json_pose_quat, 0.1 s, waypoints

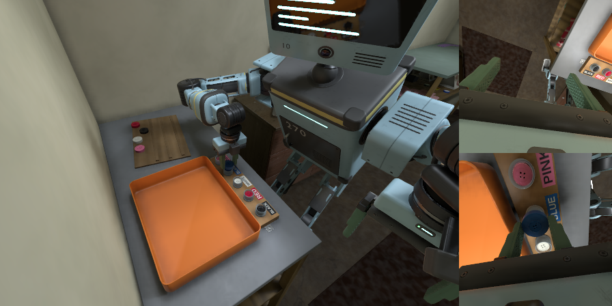R 374 -136 75, 1 0 -100, -99 16 -1, 41. L 460 363 299, 0 1 -100, 0 -100 -1, 110. Base. Camera 748 319 628, -48 -59 -65, -78 62 3
{"right": {"position": [0.374, -0.136, 0.075], "rotation": [0.002, -0.648, 0.761, -0.004], "gripper": 0.041}, "left": {"position": [0.460, 0.363, 0.299], "rotation": [0.003, -1.000, 0.000, -0.001], "gripper": 0.110}, "base": [0.000, 0.000, 0.000]}

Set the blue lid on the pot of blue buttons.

{"right": {"position": [0.375, -0.136, 0.069], "gripper": 0.030}, "left": {"position": [0.460, 0.362, 0.299], "rotation": [0.000, -1.000, 0.000, 0.000]}}
